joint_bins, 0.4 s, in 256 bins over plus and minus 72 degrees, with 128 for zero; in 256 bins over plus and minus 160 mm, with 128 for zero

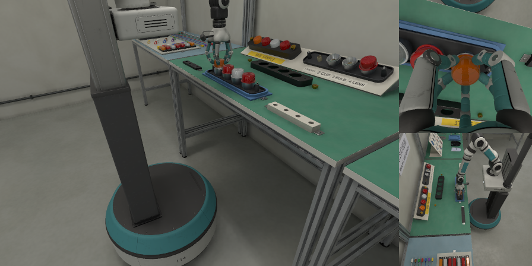R joints -15 33 131 0 16 -37, 419 98 882, 0 0 -100, 62 78 0, 49, tips 0 -31 146, 30 -10 146, 19 27 146, -19 26 146, -30 -10 146. Torso joints 771. Base. Camera -92 -882 1167, 31 79 -53, 92 -40 -6

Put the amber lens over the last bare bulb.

128 131 127 128 125 128 55 128 128 128 128 128 128 128 128 128 128 128 128 128 128 128 128 128 128 128
